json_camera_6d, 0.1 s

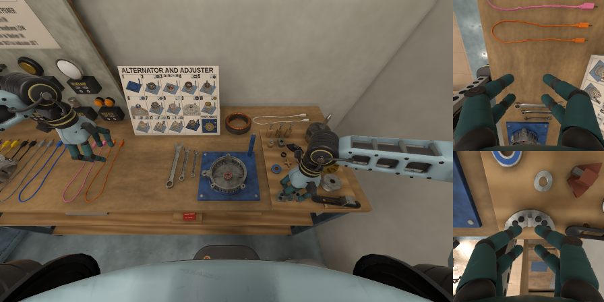R 234 145 542, 0 69 73, 100 0 1, 18, tips 19 -17 131, 19 17 131, -19 18 131, -19 -17 131. L -415 0 517, 0 58 81, -1 -81 58, 44, tips 19 30 131, 19 -30 131, -19 -30 131, -19 30 131. Base. Head 0 54. Camera 579, 0 -58 -81
{"right": {"position": [0.234, 0.145, 0.542], "rotation": [-0.006, -0.727, 0.687, 1.000, -0.004, 0.006], "gripper": 0.018, "thumb": [0.019, -0.017, 0.131], "index": [0.019, 0.017, 0.131], "middle": [-0.019, 0.018, 0.131], "ring": [-0.019, -0.017, 0.131]}, "left": {"position": [-0.415, 0.000, 0.517], "rotation": [-1.000, 0.006, -0.004, -0.007, -0.815, 0.580], "gripper": 0.044, "thumb": [0.019, 0.030, 0.131], "index": [0.019, -0.030, 0.131], "middle": [-0.019, -0.030, 0.131], "ring": [-0.019, 0.030, 0.131]}, "base": [0.000, 0.000, 0.000], "head": [0.001, 0.950]}

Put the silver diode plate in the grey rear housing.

{"right": {"position": [0.235, 0.154, 0.553], "rotation": [-0.015, -0.726, 0.687, 1.000, -0.011, 0.010], "gripper": 0.019, "thumb": [0.019, -0.018, 0.131], "index": [0.019, 0.018, 0.131], "middle": [-0.019, 0.017, 0.131], "ring": [-0.019, -0.017, 0.131]}, "left": {"position": [-0.415, 0.000, 0.517], "rotation": [-1.000, 0.006, -0.004, -0.007, -0.815, 0.580], "gripper": 0.044, "thumb": [0.019, 0.030, 0.131], "index": [0.019, -0.030, 0.131], "middle": [-0.019, -0.030, 0.131], "ring": [-0.019, 0.030, 0.131]}, "base": [0.000, 0.000, 0.000], "head": [0.000, 0.950]}
